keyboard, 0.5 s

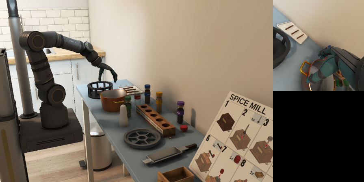R -171 409 1432, 0 100 0, 98 -1 20, 74, tips 12 -4 105, 18 83 105, 3 82 105. Base. Camera 547, 0 31 95, 100 1 0

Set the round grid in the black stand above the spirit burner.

> d45 r10 s107 q3
